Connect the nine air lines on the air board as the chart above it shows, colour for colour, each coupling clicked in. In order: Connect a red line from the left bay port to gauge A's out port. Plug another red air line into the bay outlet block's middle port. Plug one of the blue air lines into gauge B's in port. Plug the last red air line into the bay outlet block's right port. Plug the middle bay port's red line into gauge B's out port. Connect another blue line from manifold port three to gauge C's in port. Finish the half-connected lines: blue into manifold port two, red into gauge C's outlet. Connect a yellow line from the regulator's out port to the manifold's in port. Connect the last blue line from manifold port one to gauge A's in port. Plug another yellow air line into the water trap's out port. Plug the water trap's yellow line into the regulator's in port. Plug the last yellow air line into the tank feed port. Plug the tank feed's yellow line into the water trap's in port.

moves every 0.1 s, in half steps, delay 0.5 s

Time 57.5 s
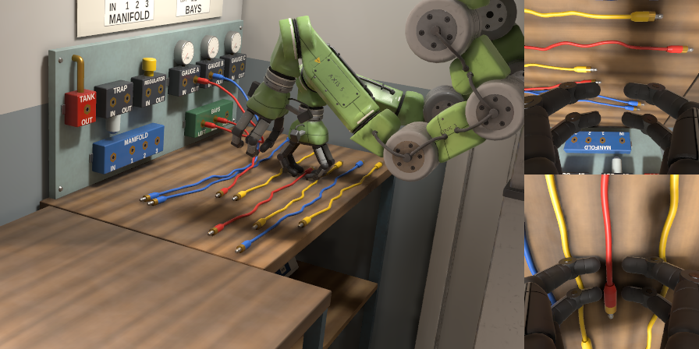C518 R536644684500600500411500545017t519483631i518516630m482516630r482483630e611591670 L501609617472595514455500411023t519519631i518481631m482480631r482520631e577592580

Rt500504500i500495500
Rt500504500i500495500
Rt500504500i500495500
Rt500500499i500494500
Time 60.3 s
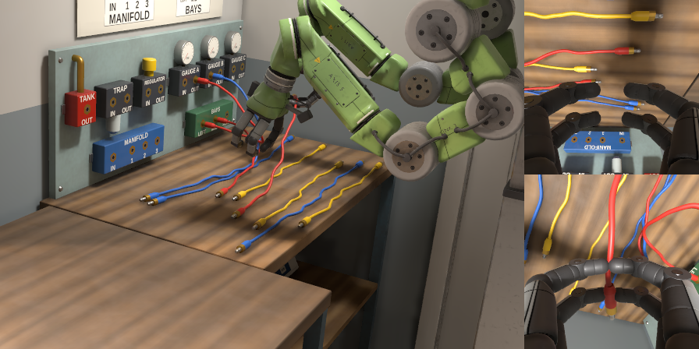C518 R524601709488599507402490484000t518490630i518505629m482509628r482486629e594576679 L501609617472595514455500411023t519519631i518481631m482480631r482520631e577592580

R460548576502444482500r500529479e448492546
R468580563500452486500m500474480e459516537 Le498498502
R478608546501464490500
R486620531502476496500
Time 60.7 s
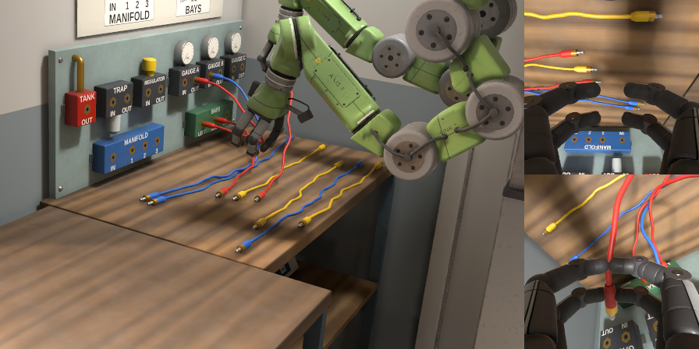C518 R514591729495599509422502437000t518490630i518505629m482509628r482486629e578564691 L501609617472595514455500411023t519519631i518481631m482480631r482520631e577592580

R490616515502488500500e497556506
R491600507
R487570504502498502500
R485542506
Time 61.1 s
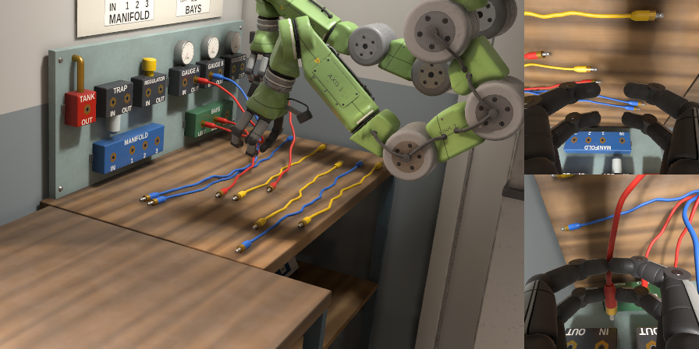C518 R507607743505600508450509414000t518490630i518505629m482509628r482486629e569565700 L501609617472595514455500411023t519519631i518481631m482480631r482520631e577592580

R487520504
R492510501
R496502500
hold
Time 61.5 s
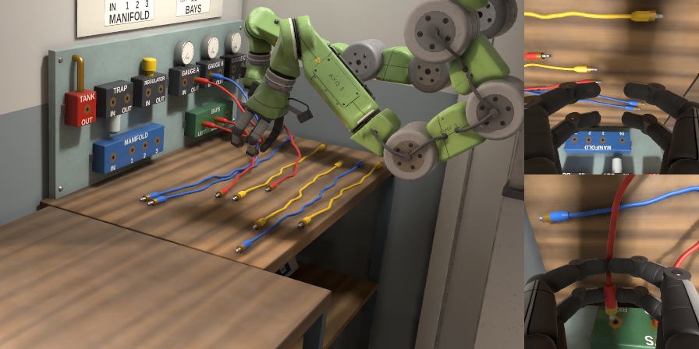C518 R505627746506600508455510411000t518490630i518504629m482509628r482486629e568572701 L501609617472595514455500411023t519519631i518481631m482480631r482520631e577592580

hold
R490498501502506500500
R477498503502510500500
R477496505
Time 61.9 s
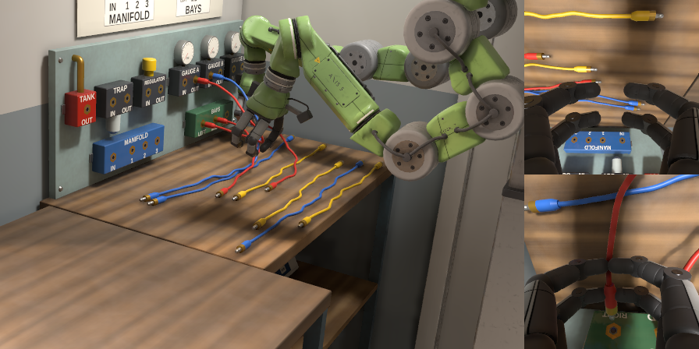C518 R502631747505600508456510411000t518490630i518504629m482509628r482486629e566573702 L501609617472595514455500411023t519519631i518481631m482480631r482520631e577592580

R483498506
R485498506502500502500e487472508
R489496505e487476506 Le500496500
R496496501e492486503
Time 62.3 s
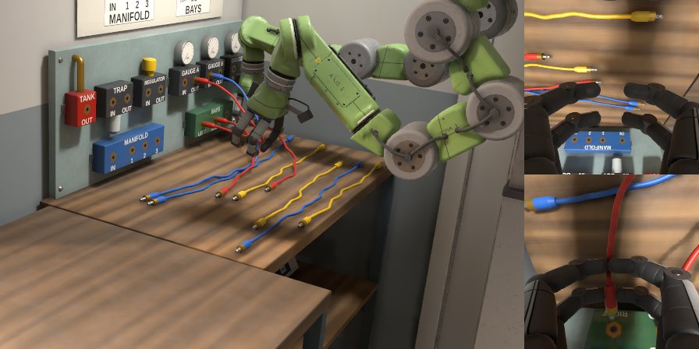C518 R500631748505599509452511413000t518490630i518504629m482509628r482486629e563570703 L501609617472595514455500411023t519519631i518481631m482480631r482520631e577592580

Re494496503
hold
R500498500
hold
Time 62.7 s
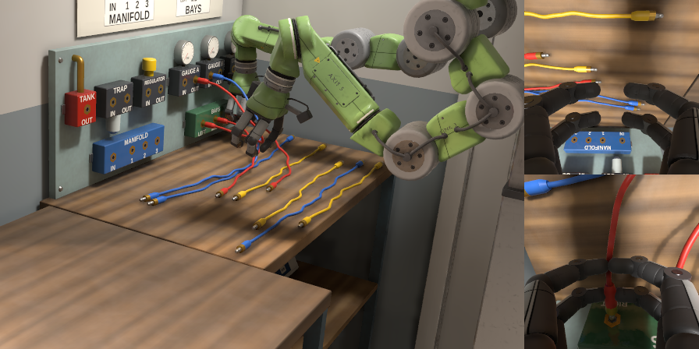C518 R496631750505599509452511413000t518490630i518505629m482510628r482486629e560565705 L501609617472595514455500411023t519519631i518481631m482480631r482520631e577591580

R498496502
R489492505
R483490508
R479490509
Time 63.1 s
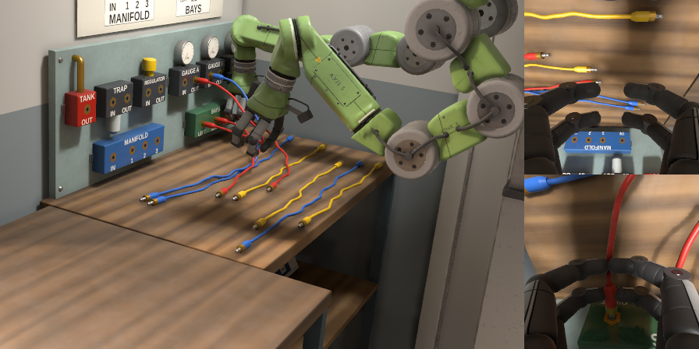C518 R496631750505599510452511413000t518490630i518505629m482510628r482486629e560565705 L501609617472595514455500411023t519519631i518481631m482480631r482520631e577591580

R479490509
R481488508
hold
R491494505
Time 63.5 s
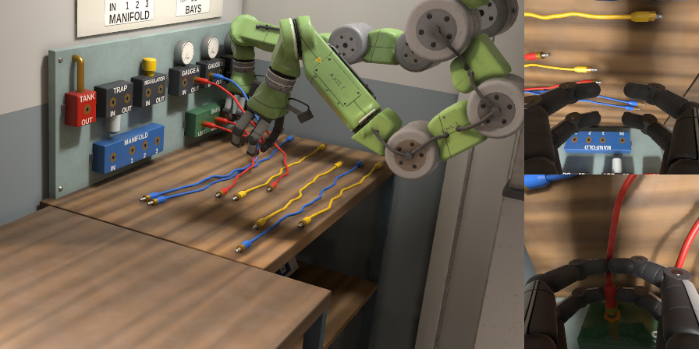C518 R495630750505599510452511413000t518490630i518505629m482510628r482487629e559564705 L501609617472595514455500411023t519519631i518481631m482480631r482520631e577591580

R496496501
R502498498
R504500497
hold
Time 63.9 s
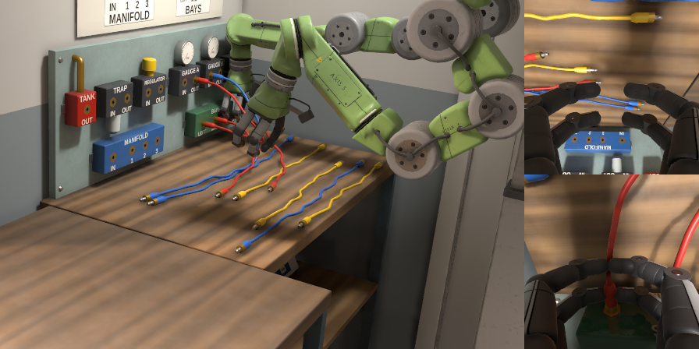C518 R493630751505599510452511413000t518490630i518505629m482510629r482487629e555558707 L502609617472595514455500411023t519519631i518481631m482480631r482520631e577591580

R502498498
R498496500
R496496501
hold
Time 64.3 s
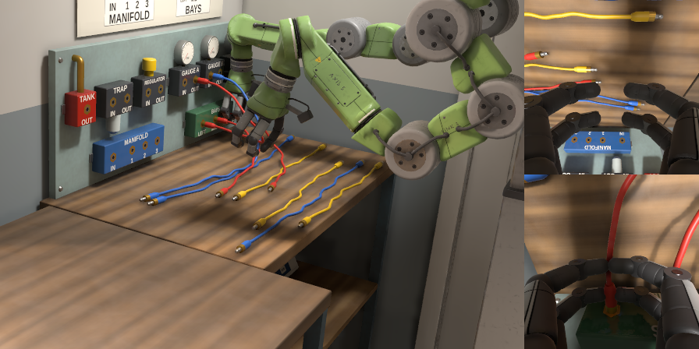C518 R493630751504599510452511413000t518490630i518505629m482510629r482487629e557561706 L501609617472595514455500411023t519519631i518481631m482480631r482520631e577591580

hold
L500500500
R500496500t501515489i500479484m500479485r500524484 L502500498
Rt501504495i500495495m500493495r500510494
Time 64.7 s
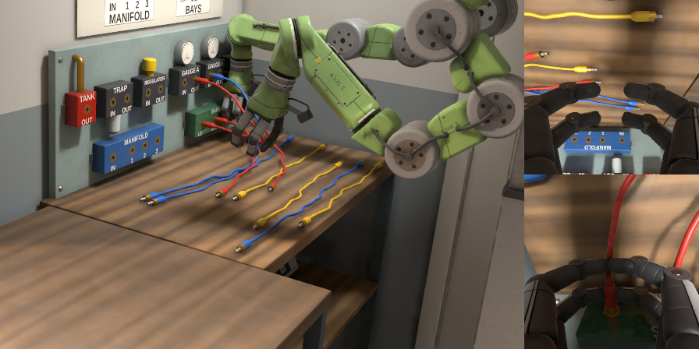C518 R493630751505599510452511413000t518490630i518505629m482510629r482487629e557561706 L501609617472595514455500411023t519519631i518481631m482480631r482520631e577591580

Rt501493500i500511501m500506501r500497500
Rt500491501i500514502m500509502r500494501
Rt500490501i500515502m500509502r500494501
R502494498t500496500i500508501 L498496500
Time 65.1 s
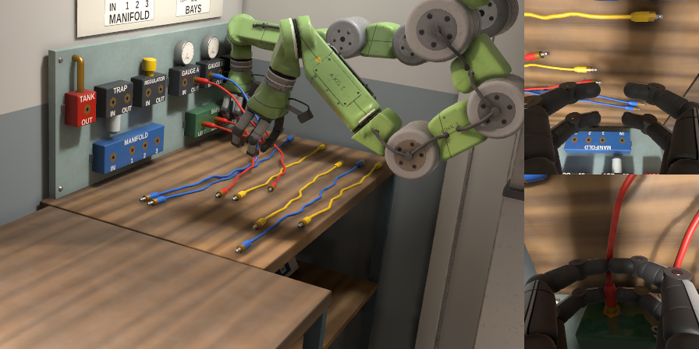C518 R493630751505599510452511413000t518490630i518505629m482510629r482487629e557561706 L502609617472595514455500411023t519519631i518481631m482480631r482520631e577591580

R504486497t500499500i500502500m500502500r500499500 L494494499
R515474490t500501500 L481494504
R524464483m500499500 L471494508
R522442483 L469494510502500502500
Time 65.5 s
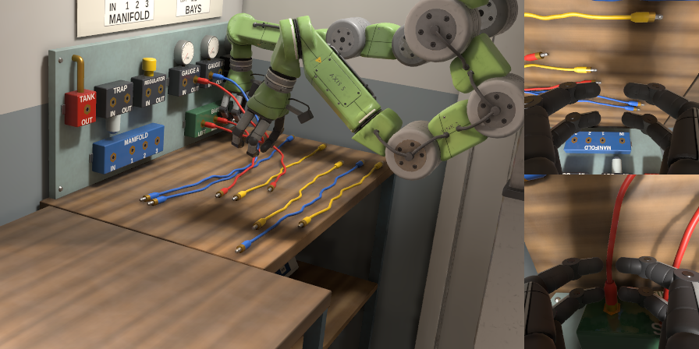C518 R493630751504599510451511413020t519481631i518517630m482518630r482482630e557560706 L501609617472595514455500411023t519519631i518481631m482480631r482520631e578591580

R518420484 L471492508
R514398482498496498500 L469490506
R511384475498490498500e501448492 L467488506501500504500
R507386461498482498500e498450484 L474486501
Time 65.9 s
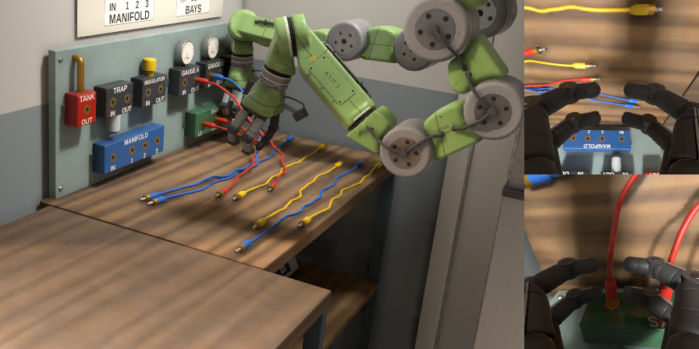C518 R494626750504599510452511413023t519481630i518519630m482520631r482480630e558561705 L498608618472595514455500411023t519519631i518481631m482480631r482520631e575591581

R503400444498474498500 L483484494501500504500
R500428421496462500500 L492480487501500504500
R498456399496452500500 L498482484501500504500
R496478383496444498500 L496482487501500504500
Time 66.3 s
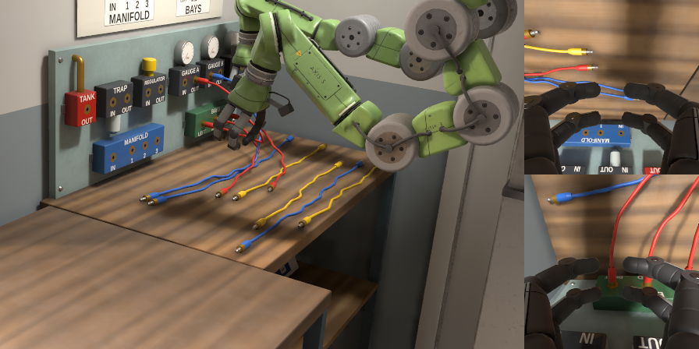C518 R498605746504599510455511412022t519481630i518519630m482519631r482481630e562556702 L490607620471595515455500411023t519519631i518481631m482480631r482520631e567589585

R496494371494438497500 L489482489501500504500
R496504367494436497500 L490482487
R496508369494434497500 L496482485502500502500e492500499
R496514369495434495500 L494480487501500504500
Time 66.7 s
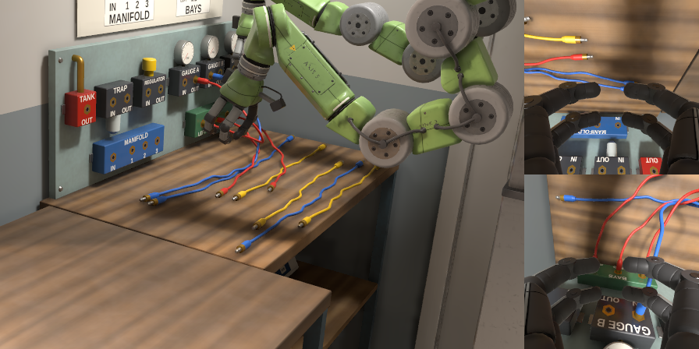C518 R497589730500600510480510402022t519481630i518519630m482519631r482481630e564550694 L487603619469594516455500411023t519519631i518481631m482480631r482520631e566588585

R496520371495436495500 L487478488501498504500
R495532374494438497500 L491480489501500504500
R497546381496440498500e500526452 L498482486501500504500
R497564393496448498500e503530458 L497484490
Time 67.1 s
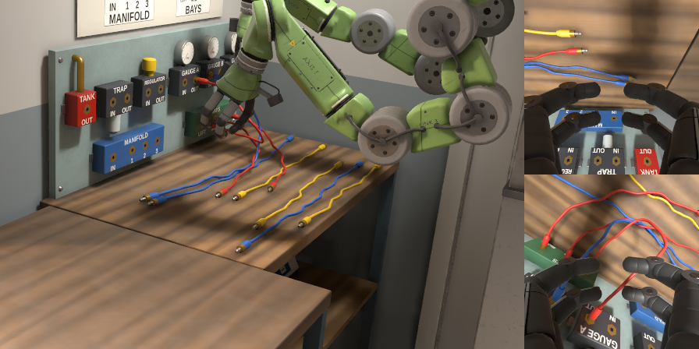C518 R495589702497600507527507404022t519481630i518519630m482519631r482481630e567553681 L485599616467593517455500411023t519519631i518481631m482480631r482520631e564587584

R497580407496454498500 L493486495502500502500
R499598425498462498500 L492488497
R499608439498468500500 L494492497500500502500
R500604450498476500500 L505492495
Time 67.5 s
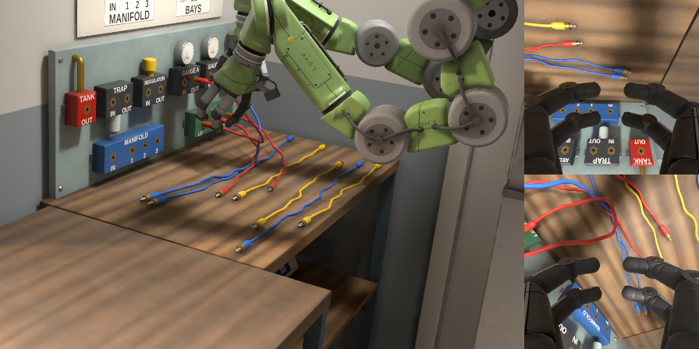C518 R493596674498600503568504426022t519481630i518519630m482519631r482481630e568559669 L482595613464592518455500411023t519519631i518481631m482480631r482520631e563586584

R501590460498480500500 L513492492
R501562472498486502500 L509492493502500502500
R502536486498492502500 L500494496
R503516494 L500494500
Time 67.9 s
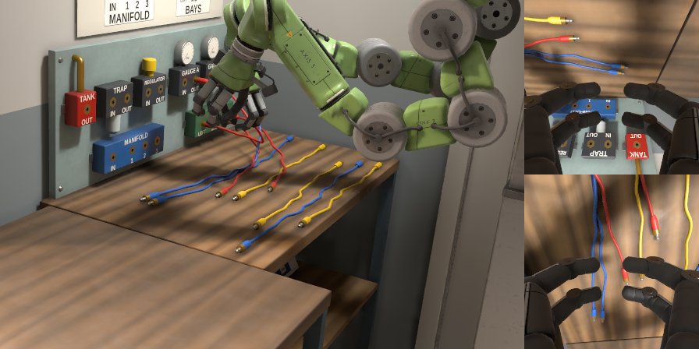C518 R492616657500600502587501450022t519481630i518519630m482519631r482481630e568570662 L480593612463591519455500411023t519519631i518481631m482480631r482520631e561585584

R502506500
hold
hold
hold
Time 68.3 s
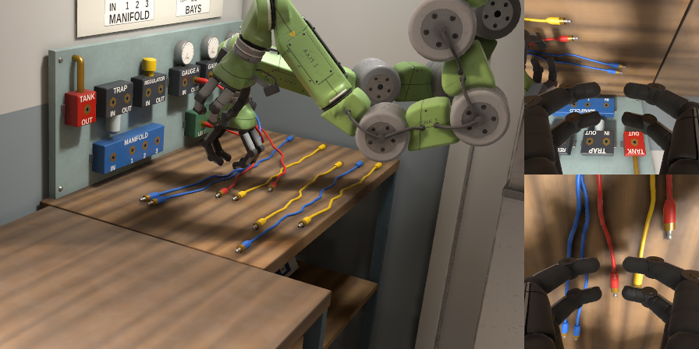C518 R492631650500600501592500460022t519481630i518519630m482519631r482481630e568578660 L481592610462590519455500411023t519519631i518481631m482480631r482520631e562585583

hold
hold
R504498502 L504498502
hold
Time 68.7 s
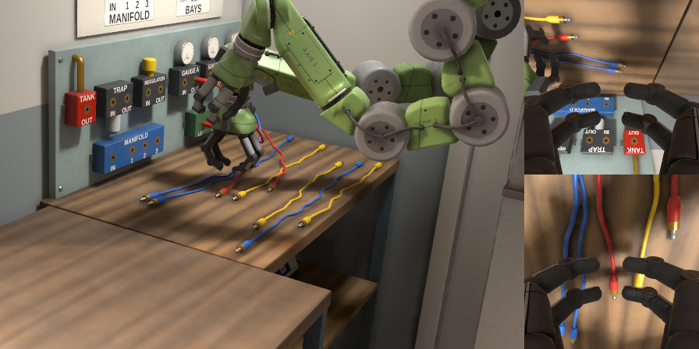C518 R492632650500600500592500460022t519481630i518519630m482519631r482481630e568578660 L481592610462591519455500411023t519519631i518481631m482480631r482520631e562584583

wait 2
R500510496
R499522488500498500500
R496534481
R494540481500498502500
R495534489500498502500
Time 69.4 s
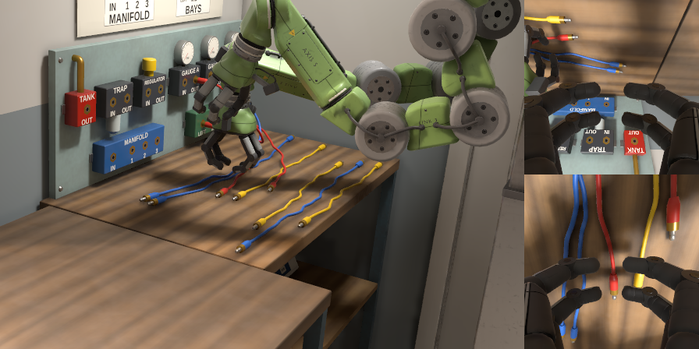C518 R492632650500600500592500460022t519481630i518519630m482519631r482481630e568578660 L481592611462591519455500411023t519519631i518481631m482480631r482520631e562584583

R494520499
R491510505
R489502507
R489498505
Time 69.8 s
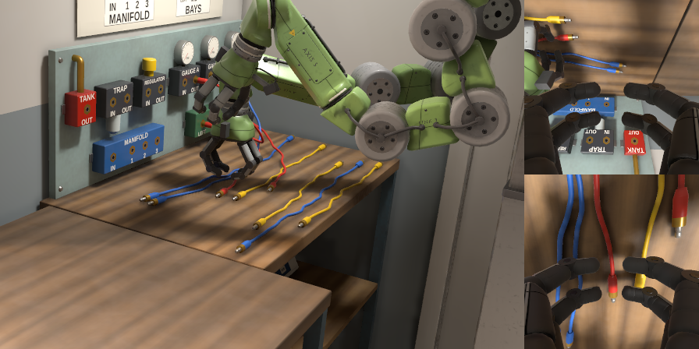C518 R491638647500600500592500461022t519481630i518519630m482519631r482481630e567580658 L481592611462591519455500411023t519519631i518481631m482480631r482520631e562584583

R494502503
R502506502500504500500
R508510501500508500500
R510510499500508502500
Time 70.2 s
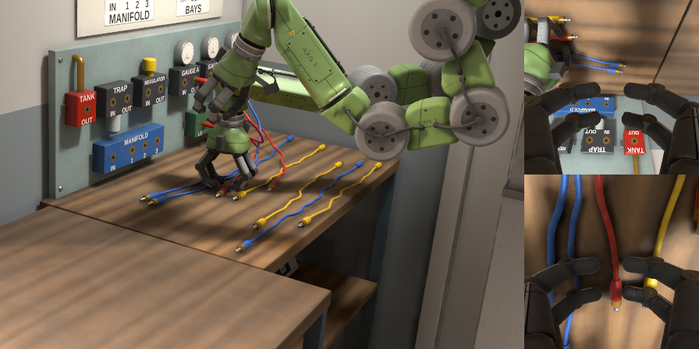C518 R488642647500600500592500462022t519481630i518519630m482519631r482481630e565580658 L481592611462591519455500411023t519519631i518481631m482480631r482520631e562584583

R508508499
R506504499500502500500
hold
R504504500r500501500 L502498500
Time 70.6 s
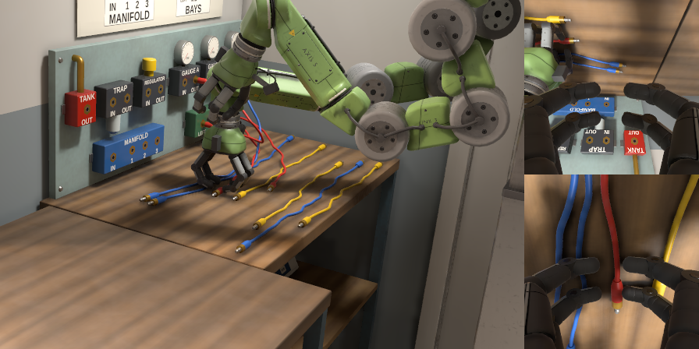C518 R487643647500600500592500460022t519481630i518519630m482519631r482481630e564580658 L481592610462591519455500411023t519519631i518481631m482480631r482520631e562584583

hold
hold
Rt500504500i500496500m500496500r500504500
Rt500505500i500495500m500495500r500505500
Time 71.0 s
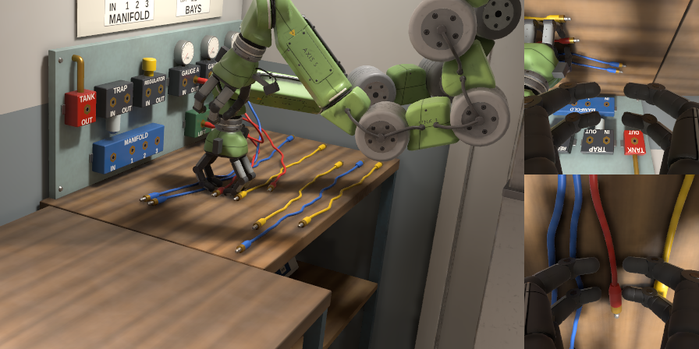C518 R488644647499600500590501457022t519481630i518519630m482519631r482480630e565581658 L481591611462591519455500411023t519519631i518481631m482480631r482520631e562584583

Ri500495500m500495500
Rt500504500i500495500m500495500r500505500
Ri500495500m500495500r500505500
Rt500503500i500495500m500495500r500505500
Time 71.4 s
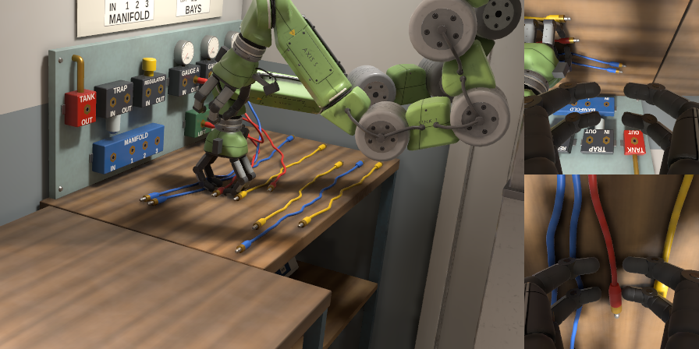C518 R488644647499600500590501457022t519481630i518519630m482519630r482480630e565581658 L481591610462590519455500411023t519519631i518481631m482480631r482520631e562584583

Rt500504500i500495500m500501500r500500499
Rt500504500i500495500r500500499
Rt500504499i500495500m500501499
Rt500505500i500495500
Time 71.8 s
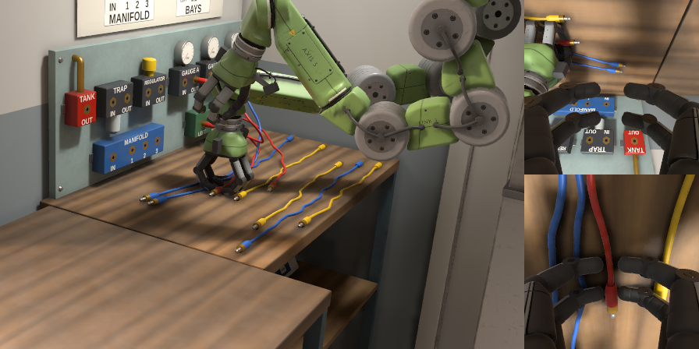C518 R488644647499600501590501457011t519485631i518513630m482513631r482484631e565581658 L481591610462591519455500411023t519519631i518481631m482480631r482520631e562584583

Rt500500499i500494499
Rt500503497i500495497m500496498r500504498
Rt500511492i500484488m500484491r500516491
Rt500519487i500475479m500475482r500526482
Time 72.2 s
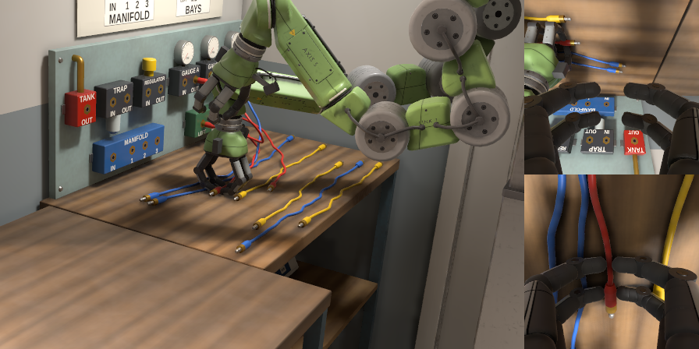C518 R488644647499600500590501457004t519488631i518508631m482513631r482484631e565581658 L481591610462590519455500411023t519519631i518481631m482480631r482520631e562584583

Rt500521484i500472475m500473479r500529479
hold
Rt499519485i500472476
Rt499519486i500472477
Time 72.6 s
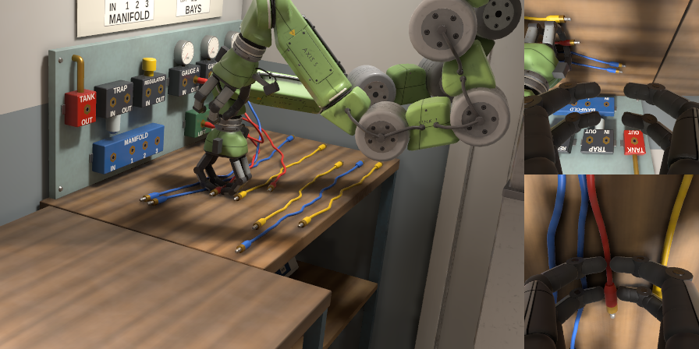C518 R488644647499600501590501457002t519488631i518506631m482512630r482485630e565581658 L481591610462590519455500411023t519519631i518481631m482480631r482520631e562584583

hold
hold
R506494501
R506484501t499519485
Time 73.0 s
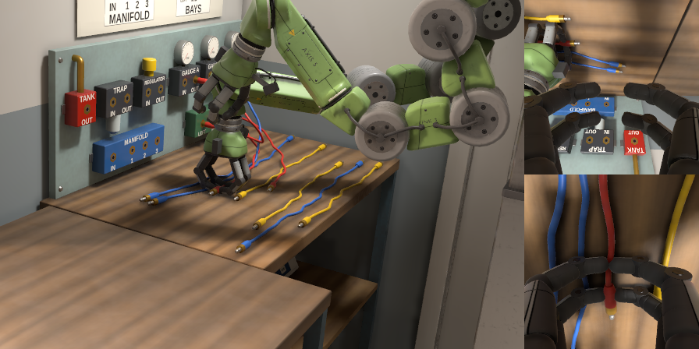C518 R488644647499600500590501457000t520490629i518506629m482509628r482486629e565581658 L481591610462591519455500411023t519519631i518481631m482480631r482520631e562584583

R504462502500502500500
R505440509500504500500m500474480
R509420527498510498500
R512406546499518496500t500519486
R509396554499526496500e489452523
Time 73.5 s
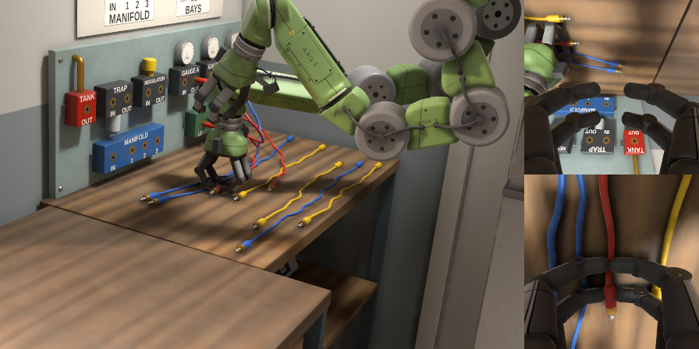C518 R488643647500600500590501457000t519491630i518506630m482509628r482486629e565581658 L481591610462591519455500411023t519519631i518481631m482480631r482520631e562584583

R505390555499532496500
R505386559497536496500
R510394570497538494500i500471475
R512406584497544494500
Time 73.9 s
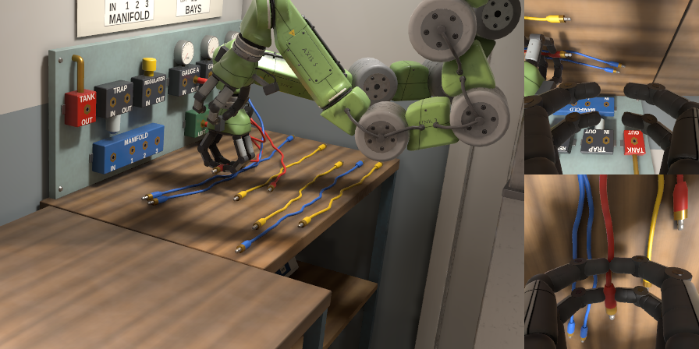C518 R490627652500600500587500450000t518491630i518506630m482509628r482486629e566575661 L481591610462591519455500411023t519519631i518481631m482480631r482520631e562584583

R514422598495552493500t500519485r500529480e494432550 Le498502500
R515440611493558493500e495454558 Le498504502
R515458621493562495500e496470564 Le496504501
R519472625493564495500e500478566 Le496504501
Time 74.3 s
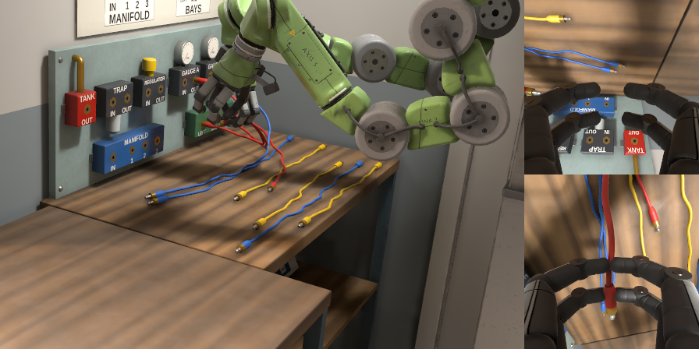C518 R491604665502600497571497430000t518491630i518506630m482509628r482486629e565560667 L481591610462591519455500411023t519519631i518481631m482480631r482520631e562584583

R519478627492566497500m500473480e502488569
R519488623492566497500e502494569
R519496623492564499500e506494569
R516506615494560501500
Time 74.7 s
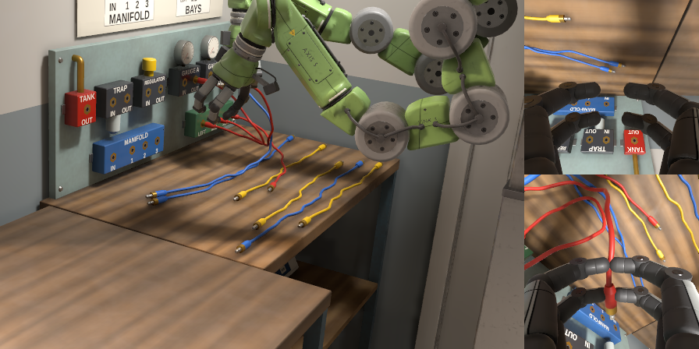C518 R494591688503600491535490407000t519491630i518506630m482509628r482486629e565550679 L481591610462590519455500411023t519519631i518481631m482480631r482520631e562585584

R514520600494552501500
R509534576496538501500
R500540550500526502500
R491536527502512502500
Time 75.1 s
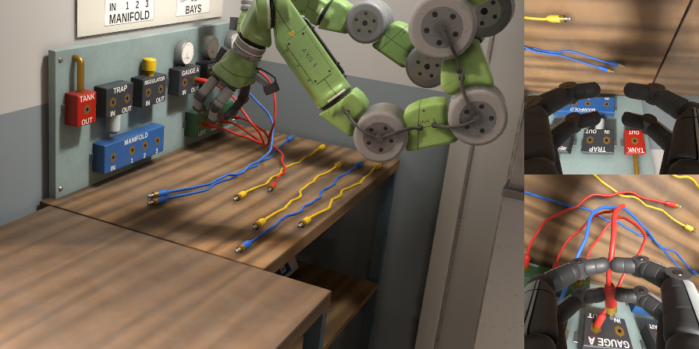C518 R497588715499599483486483402000t519491630i518506630m482509629r482486629e566547694 L481591611462590519455500411023t519519631i518481631m482480631r482520631e562585584

R485526510
R488514502502500502500
R492506501
hold
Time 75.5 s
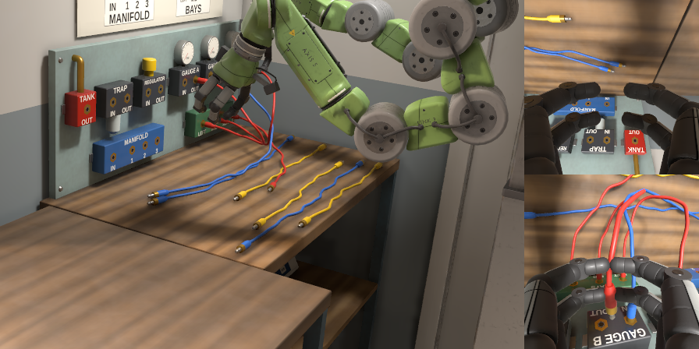C518 R499595733493598480457479412000t518491630i518506631m482509629r482486629e567550704 L481591611462590519455500411023t519519631i518481631m482480631r482520631e562585584

hold
hold
hold
hold
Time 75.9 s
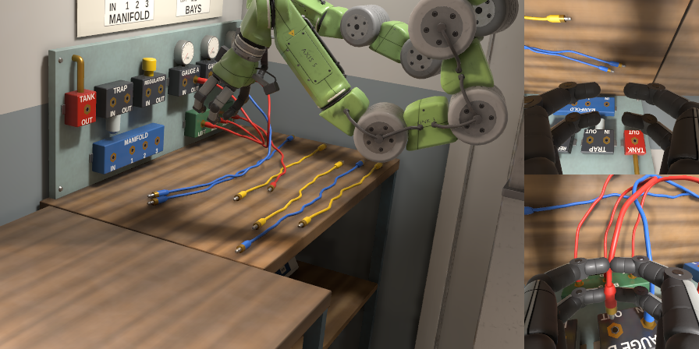C518 R496599735492598481456479413000t518491630i518506631m482509629r482486629e565552705 L481591611462591519455500411023t519519631i518481631m482480631r482520631e562585584

R500498496
hold
R502498496
hold
hold
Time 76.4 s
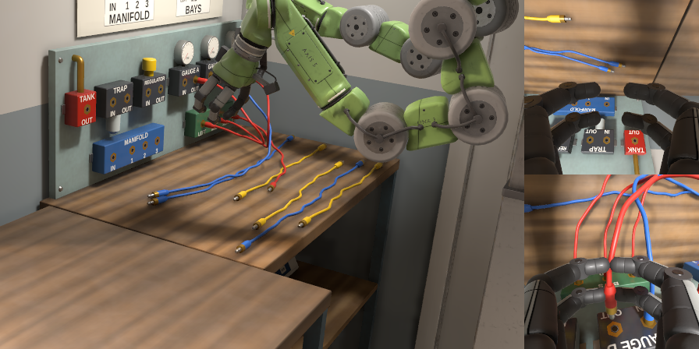C518 R496599735492598481456479412000t518491630i518506631m482509629r482486629e565552706 L481591611462591519455500411023t519519631i518481631m482480631r482520631e562585584

R492498501500504500500
R481498504500506500500
R481498506500504502500
R485498506
R487498506
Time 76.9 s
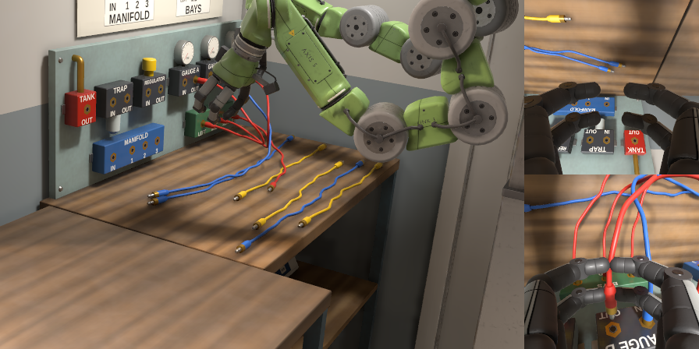C518 R495599734492598481456479412000t518491630i518506631m482509629r482486629e565552705 L481591611462591519455500411023t519519631i518481631m482480631r482520631e562585584

R489496505
R494498501
R500498500
hold
